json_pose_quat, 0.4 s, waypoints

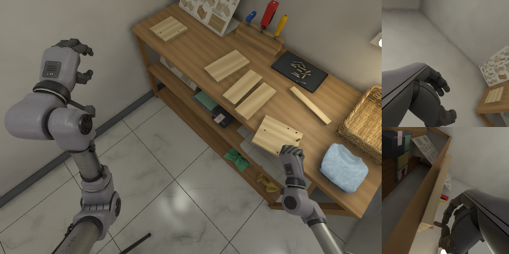R 419 -442 830, 67 -72 -15, 74 64 22, 0, tips 15 37 108, 21 54 109, 5 44 65, -12 42 57, -28 39 52. L 581 293 1139, 74 4 -68, -68 9 -73, 37, tips 15 -21 124, 23 -73 125, 5 -73 125, -13 -73 121, -33 -73 110. Base. Head 0 66. Camera 220 0 1498, 41 0 -91, 0 -100 0
{"right": {"position": [0.419, -0.442, 0.830], "rotation": [0.624, 0.378, 0.656, -0.191], "gripper": 0.000, "thumb": [0.015, 0.037, 0.108], "index": [0.021, 0.054, 0.109], "middle": [0.005, 0.044, 0.065], "ring": [-0.012, 0.042, 0.057], "little": [-0.028, 0.039, 0.052]}, "left": {"position": [0.581, 0.293, 1.139], "rotation": [0.310, -0.623, 0.670, -0.257], "gripper": 0.037, "thumb": [0.015, -0.021, 0.124], "index": [0.023, -0.073, 0.125], "middle": [0.005, -0.073, 0.125], "ring": [-0.013, -0.073, 0.121], "little": [-0.033, -0.073, 0.110]}, "base": [0.000, 0.000, 0.000], "head": [0.000, 1.150]}

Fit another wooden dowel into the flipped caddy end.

{"right": {"position": [0.419, -0.442, 0.824], "rotation": [0.622, 0.368, 0.662, -0.198], "thumb": [0.016, 0.041, 0.106], "index": [0.021, 0.050, 0.107], "little": [-0.027, 0.039, 0.053]}, "left": {"middle": [0.005, -0.072, 0.125], "ring": [-0.013, -0.073, 0.122]}}
